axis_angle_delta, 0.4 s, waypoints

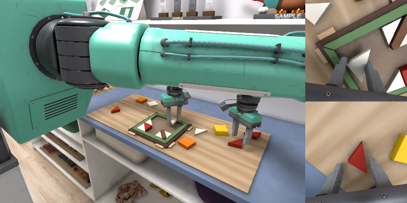R 547 -457 52, 0 0 -100, 54 84 0, 50. L 518 -173 57, 0 0 -100, -79 61 0, 35. Base. Camera -138 -569 484, 72 57 -41, 61 -79 -2

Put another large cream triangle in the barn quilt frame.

right position: 0.0 0.0 0.0
left position: 0.2 -0.6 -0.6; rotation: 0.01 -0.05 -1.00 7.9; gripper: 2.6
base: 0.0 0.0 0.0
